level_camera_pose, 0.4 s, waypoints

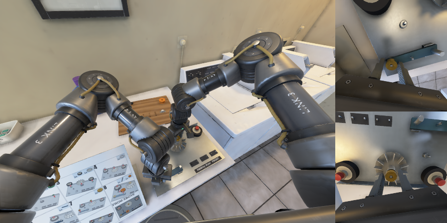R 55 534 345, 0 100 0, -74 0 -67, 37. L -38 574 156, 0 100 0, 99 0 -11, 37. Base. Camera 613, 0 69 72, 100 0 0
R514633336500600500426500433037 L490644289500600500599500489037 B500500500

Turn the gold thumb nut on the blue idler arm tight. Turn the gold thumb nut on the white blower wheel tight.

R514633336500600500439500421019 L490644289500600500600500506020
